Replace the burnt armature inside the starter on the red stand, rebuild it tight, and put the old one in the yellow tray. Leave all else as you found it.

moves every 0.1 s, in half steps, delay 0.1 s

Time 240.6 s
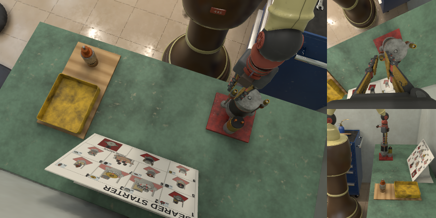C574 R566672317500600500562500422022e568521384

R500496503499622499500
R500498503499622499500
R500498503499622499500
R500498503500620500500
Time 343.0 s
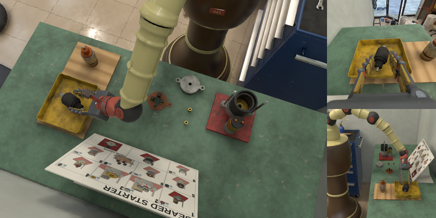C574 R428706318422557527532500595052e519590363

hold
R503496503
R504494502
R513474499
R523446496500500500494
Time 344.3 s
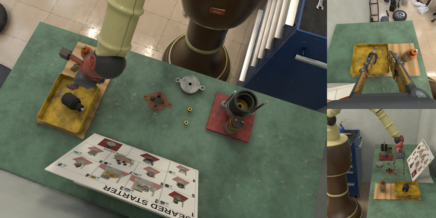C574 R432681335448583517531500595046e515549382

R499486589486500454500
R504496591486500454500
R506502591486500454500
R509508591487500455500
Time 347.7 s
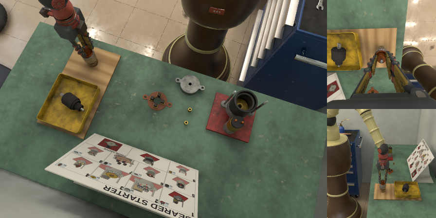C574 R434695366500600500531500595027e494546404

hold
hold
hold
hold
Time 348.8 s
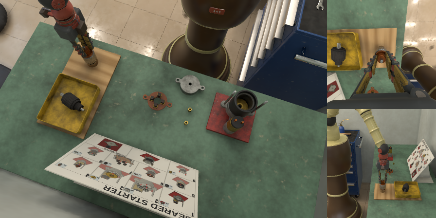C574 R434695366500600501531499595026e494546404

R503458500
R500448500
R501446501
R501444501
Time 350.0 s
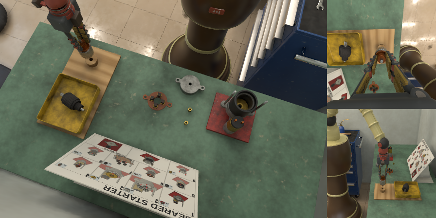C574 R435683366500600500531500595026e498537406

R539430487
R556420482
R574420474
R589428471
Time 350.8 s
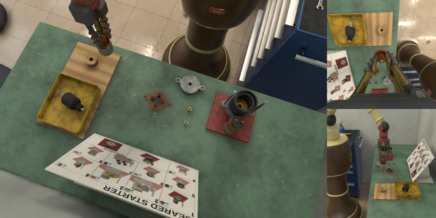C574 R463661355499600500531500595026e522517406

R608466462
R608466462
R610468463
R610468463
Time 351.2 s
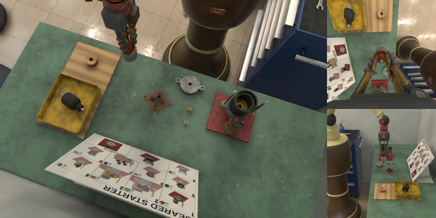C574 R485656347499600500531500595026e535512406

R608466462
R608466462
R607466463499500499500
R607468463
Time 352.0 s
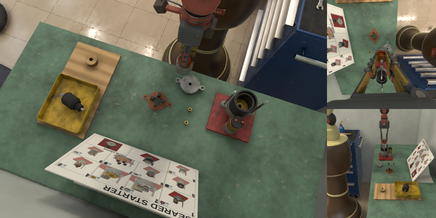C574 R529645331499600500531500595026e557505405

R608482462
R608486462
R608490462
R607492460
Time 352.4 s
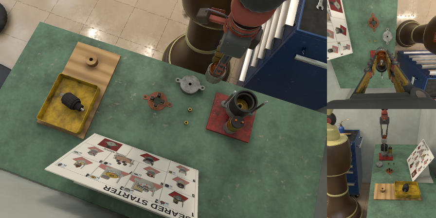C574 R549644324499600500531500595026e563506403

R602494465
R594496464
R575500473
R555508480
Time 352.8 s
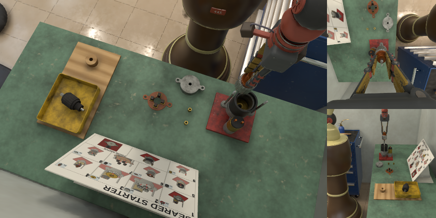C574 R573644315499600500531500595026e573508397

R530524492
R511540498
R501544501
R499534501
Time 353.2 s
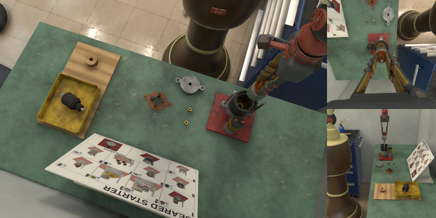C574 R579651312499600500531500595026e574512391

R499516501
hold
hold
hold
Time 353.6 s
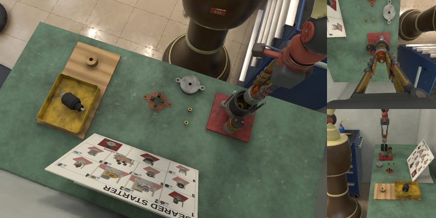C574 R579656312500600500531500595026e575514390

R498492504
hold
R497492503
R494492503
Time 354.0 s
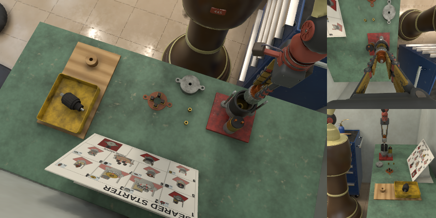C574 R579656312500600500531500595026e575514390

hold
R496492504
hold
hold
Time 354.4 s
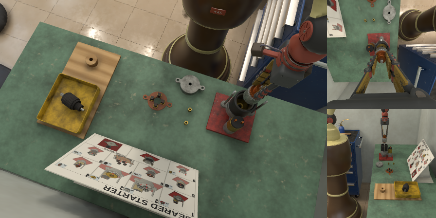C574 R578656312500600500531500595026e574514390

R500510503
R500528503
R498542504
R499540501
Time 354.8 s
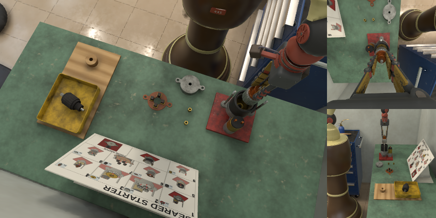C574 R578661313499600500531500595026e575517386

R498534504
R498526504
R498518504
R498520504
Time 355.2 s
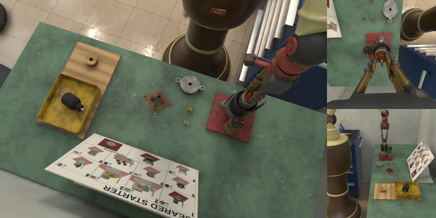C574 R578669312500600500531500595026e575521382

R498522504
R499520501
R499520501
R497520503
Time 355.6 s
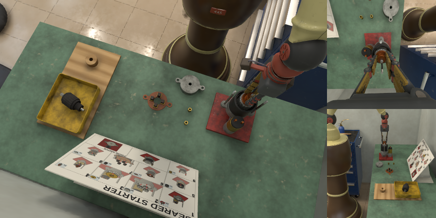C574 R578675312500600500531500595026e575524379

R498518504
R498512504
hold
R498496504
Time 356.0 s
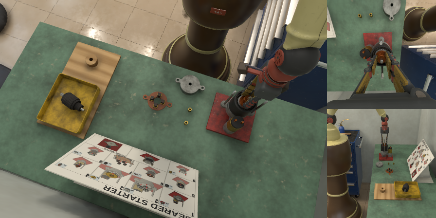C574 R578680312500600500531500595026e575527377

hold
hold
R499492501
R499496501500500500519
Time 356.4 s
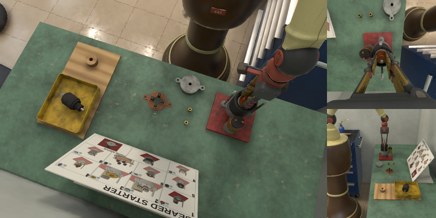C574 R578680313500600500531500595026e575527377

hold
hold
hold
R498496504
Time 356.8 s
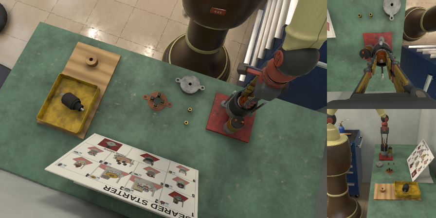C574 R578680312500600500531500595033e575527377

R498496504
hold
hold
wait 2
R498468504
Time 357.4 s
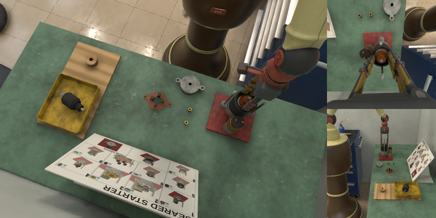C574 R578680312499600500531500595046e575527377

R498438504500500500534
R494420503
R483430508
R453454510
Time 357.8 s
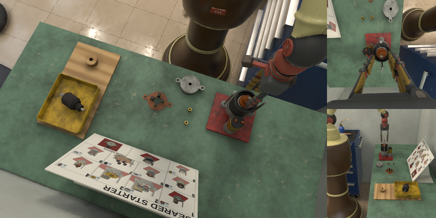C574 R577667313499600500531501595047e574519384

R420480513
R396494516
R386496519
R383496522
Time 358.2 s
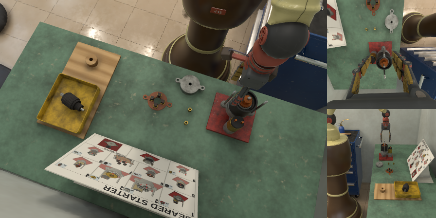C574 R558665316500600500531500595079e565517387

R384496523
R384496521
R383496519
R383496519
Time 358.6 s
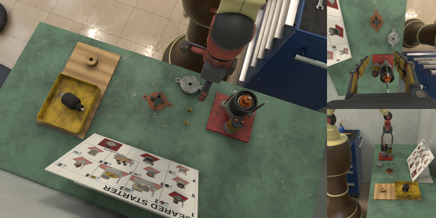C574 R537665319501600500531500595080e556517388

R381498520
R384512521
R393530518
R417562515
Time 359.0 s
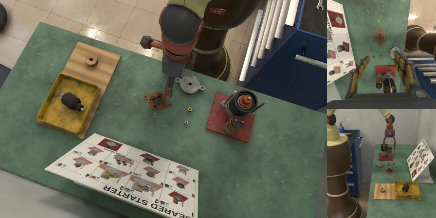C574 R510668323501600500531500595080e541521389

R444588510
R474608507
R493612501
R501612501
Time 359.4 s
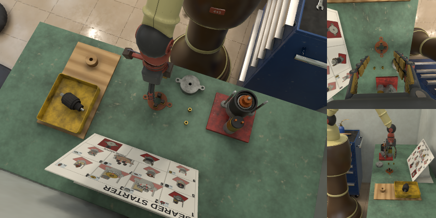C574 R502688325501600501531499595080e532534380

R504604502
R505586503
R504566502
R501536501
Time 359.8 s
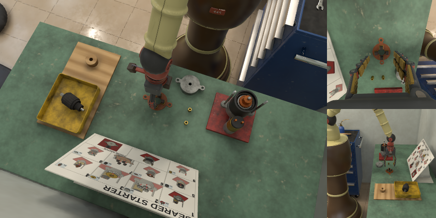C574 R503707325500600501531499595080e529547373

hold
hold
hold
hold
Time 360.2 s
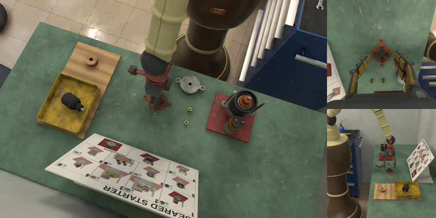C574 R503709325500600500531500595080e528549373

hold
R503498500
R504496499
hold
hold
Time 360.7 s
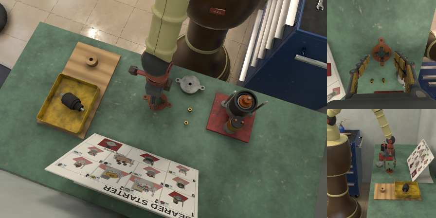C574 R503709324500600500531500595080e529549372

hold
R501520504
R501540504
R501546504
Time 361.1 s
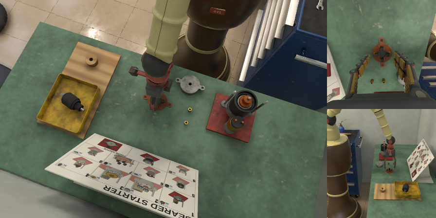C574 R503713325500600501531500595080e528552371

R499532499
R500516503
hold
hold
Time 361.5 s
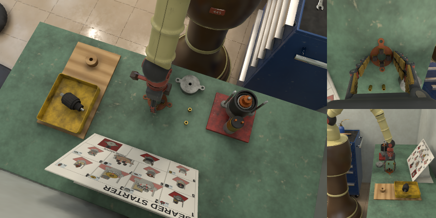C574 R503718325500600500531500595080e527556370

R501496501500500500465
R501496501
hold
R501496501
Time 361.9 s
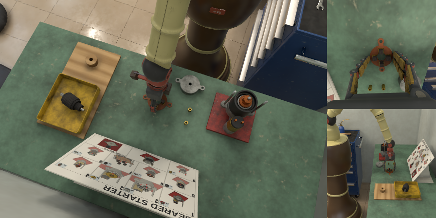C574 R503718325500600500531500595073e527556370

hold
hold
hold
hold
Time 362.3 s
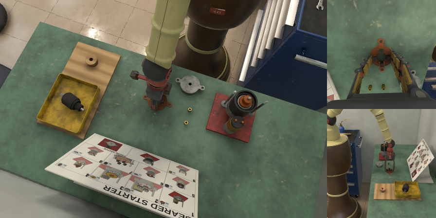C574 R503718325500600500531500595062e527556370

hold
hold
R501476501
R501452501
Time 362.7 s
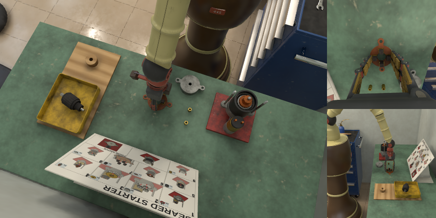C574 R503717325500600500531500595062e527555370

R501424501
R503406503
R501390501
R501384501
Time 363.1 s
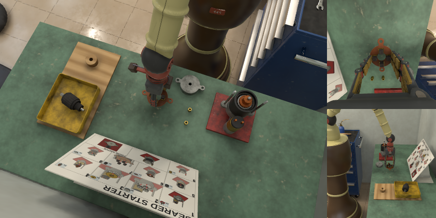C574 R503699325500600500531500595062e531541376

R503384500
R507384499
R521388497
R540396497
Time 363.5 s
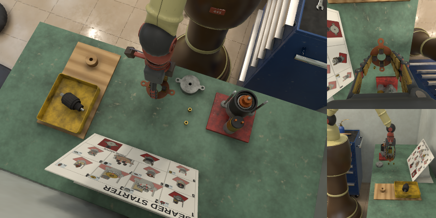C574 R505676324500600500531500595062e537526386

R564414494
R584436489
R601464484
R611484483
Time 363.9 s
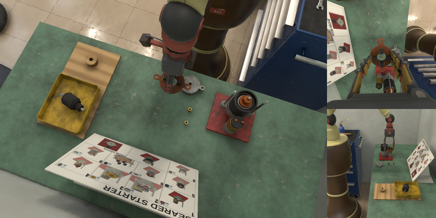C574 R520663322499600500531500595062e548518391

R614498484
R614502484
R613506485
R614506486
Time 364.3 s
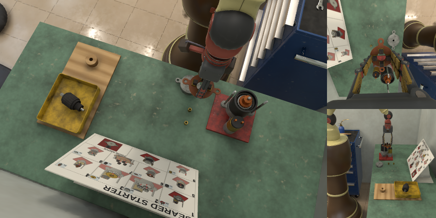C574 R544663318499600501531500595062e559517389

R613506485
R611506486
R604506487
R594506488
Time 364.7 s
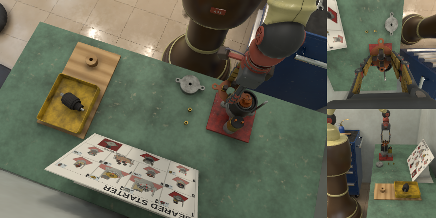C574 R567665315499600501531500595062e569518386

R574504490
R551502494
R524498497
hold
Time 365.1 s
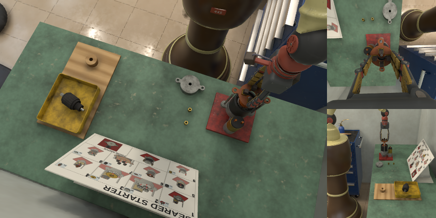C574 R578666313499600501531500595062e575519384

hold
R498496504499500499500
hold
hold
